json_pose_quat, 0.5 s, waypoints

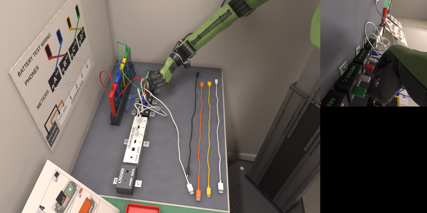R 342 -519 62, 73 -48 -48, 56 83 4, 3, tips 17 33 106, 18 60 108, 7 43 74, -10 40 66. Base. Camera 778 227 824, -38 -57 -73, -83 55 0
{"arm": {"position": [0.342, -0.519, 0.062], "rotation": [0.492, 0.263, 0.819, -0.136], "gripper": 0.003, "thumb": [0.017, 0.033, 0.106], "index": [0.018, 0.060, 0.108], "middle": [0.007, 0.043, 0.074], "ring": [-0.010, 0.040, 0.066]}, "base": [0.000, 0.000, 0.000]}

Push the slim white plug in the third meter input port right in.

{"arm": {"position": [0.352, -0.527, 0.060], "rotation": [0.496, 0.273, 0.811, -0.144], "gripper": 0.004, "middle": [0.006, 0.043, 0.074], "ring": [-0.010, 0.040, 0.065]}}
